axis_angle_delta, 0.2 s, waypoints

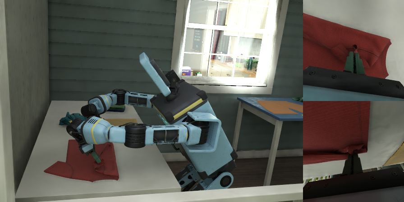R 476 -175 835, -55 1 -83, 0 -100 0, 3. L 554 137 843, -52 0 -85, 0 100 0, 3. Base. Camera 665 1451 1514, -26 -93 -26, -97 25 8

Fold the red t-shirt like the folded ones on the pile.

right position: -0.7 0.0 0.5; rotation: 0.08 1.00 0.04 2.1; gripper: 0.1
left position: -0.9 0.0 0.8; rotation: 0.08 1.00 0.00 2.1; gripper: 0.0
base: 0.0 0.0 0.0
